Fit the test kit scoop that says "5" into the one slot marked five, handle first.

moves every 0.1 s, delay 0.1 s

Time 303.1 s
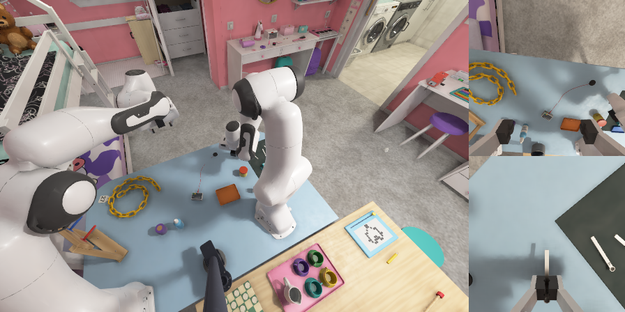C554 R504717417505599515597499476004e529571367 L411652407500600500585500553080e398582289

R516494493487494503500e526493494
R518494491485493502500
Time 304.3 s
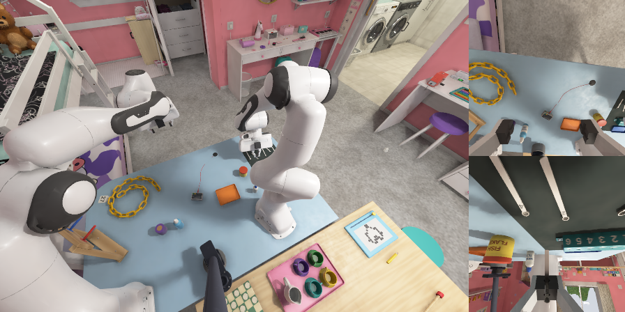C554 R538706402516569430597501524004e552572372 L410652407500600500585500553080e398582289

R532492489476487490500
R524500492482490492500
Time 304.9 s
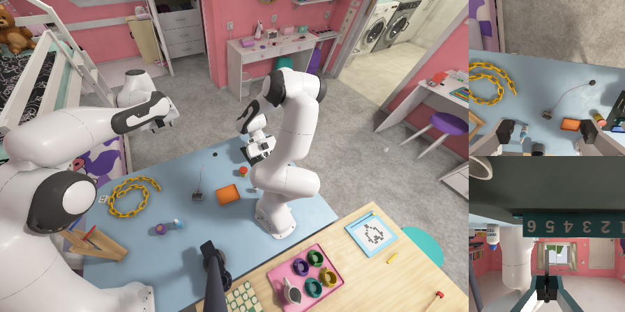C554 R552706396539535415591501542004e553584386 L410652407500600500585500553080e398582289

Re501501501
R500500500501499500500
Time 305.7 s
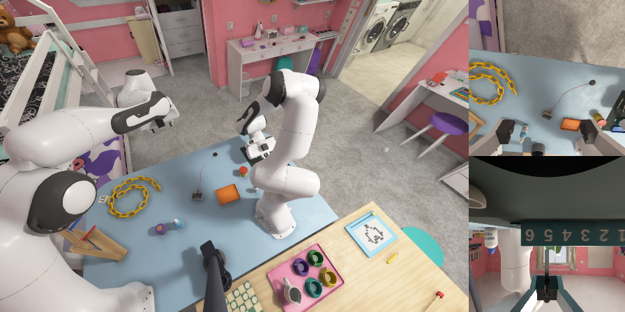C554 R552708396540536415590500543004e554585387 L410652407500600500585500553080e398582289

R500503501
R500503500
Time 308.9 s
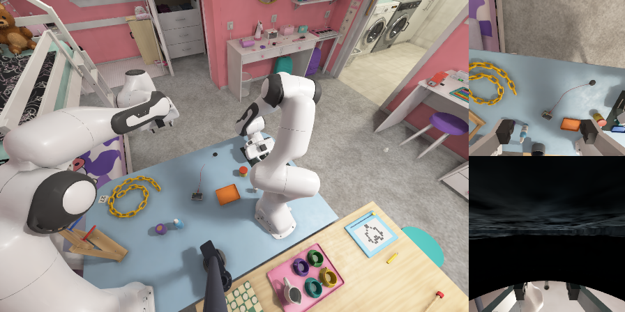C554 R550712400540535415591500542054e554590392 L410652407500600500585500553080e398582289

R492467518
R494472513
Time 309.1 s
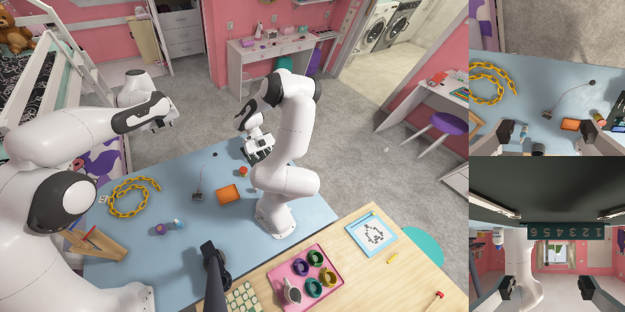C554 R548705405540536416590500543080e552587390 L410652407500600500585500553080e398582289

R496482507
R499492503
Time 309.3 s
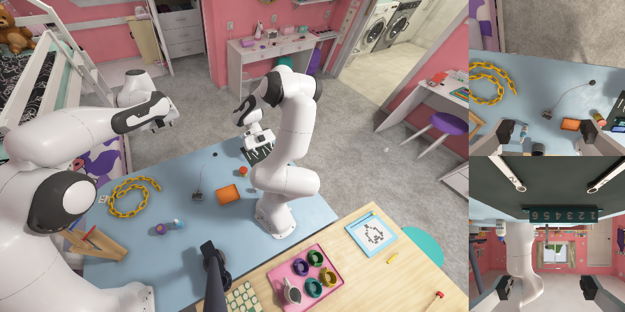C554 R547699407540536416590500543080e551585388 L410652407500600500585500553080e398582289

R500498500
hold
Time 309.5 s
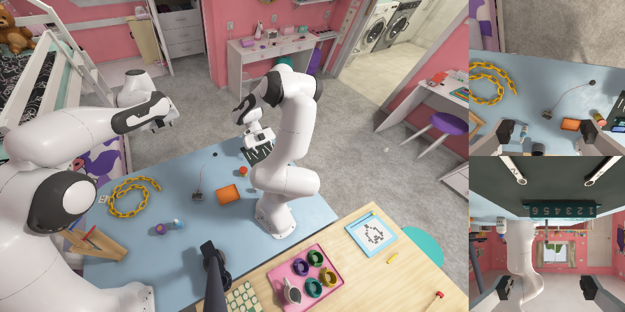C554 R547698408540536415590500543080e551584387 L410652407500600500585500553080e398582289

hold
hold
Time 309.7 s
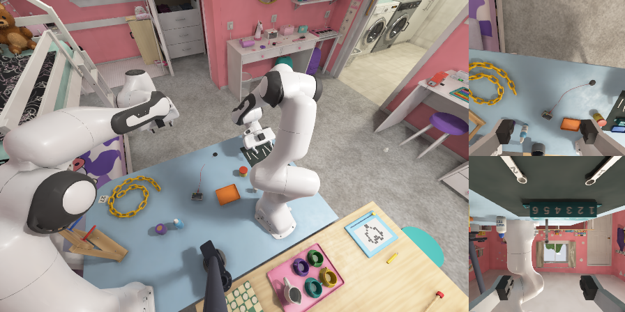C554 R547698408540535415591500543080e551584387 L410652407500600500585500553080e398582289

hold
hold
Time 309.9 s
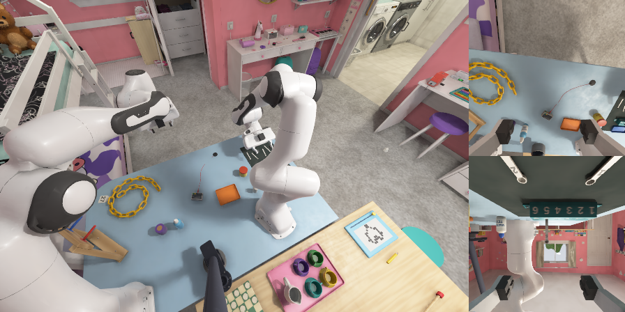C554 R547698408540535415591500543080e551584387 L410652407500600500585500553080e398582289

hold
hold
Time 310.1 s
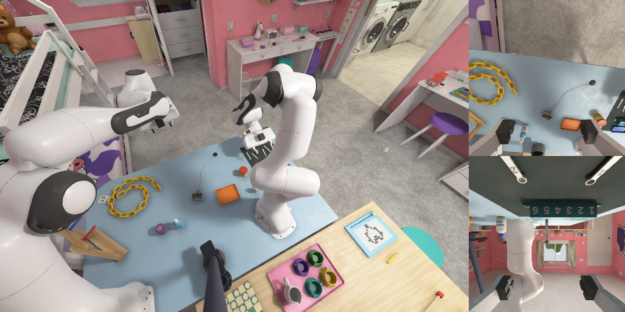C554 R547698408540535415591500543080e551584387 L410652407500600500585500553080e398582289

done
